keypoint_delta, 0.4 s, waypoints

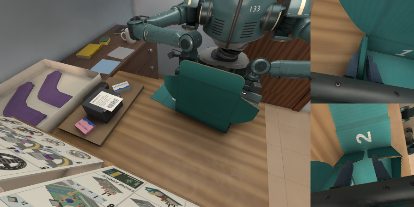R 100 449 503, -4 100 -7, 56 9 82, 43. L 263 483 360, -41 74 -53, -81 -4 58, 18. Base. Camera 526, -4 73 69, 100 5 0

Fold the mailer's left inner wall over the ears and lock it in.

R498516497499501502504499510 L502530489516507496504504505 B500500500
